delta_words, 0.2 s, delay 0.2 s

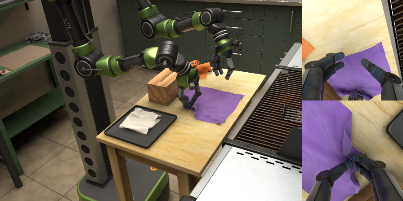R 78 669 1087, 0 100 0, -98 0 -21, 0, tips 0 -7 145, 12 4 146, -12 4 146. L 233 610 1196, 0 100 0, 45 0 -89, 36, tips 0 27 146, 12 -26 147, -12 -26 147. Base. Camera 687, -6 51 86, 99 11 0

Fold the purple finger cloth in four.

R right 2 up 11 tipnear 1 tipleft 7t500515492i500487494m500489495 L right 0 close 1t500500500i500500500m500500500 B500500500
